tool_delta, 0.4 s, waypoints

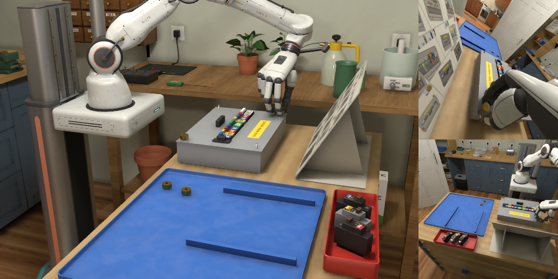R 237 505 1587, -1 100 0, -67 -1 -74, 23, tips 21 42 177, 33 85 178, 9 89 178, -14 57 92, -31 55 84. Base. Camera 599, -1 36 93, 100 2 0

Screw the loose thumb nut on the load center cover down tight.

R500499501500501499480t501515496i499495498m500493498r500500497l501501498 B500500500
